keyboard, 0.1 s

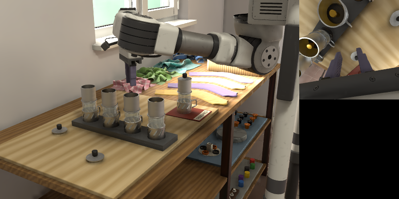R -74 355 1213, 0 100 0, -37 0 93, 34. Base. Camera 540, -1 33 94, 100 2 0

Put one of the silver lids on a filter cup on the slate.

> a13 f7 w23
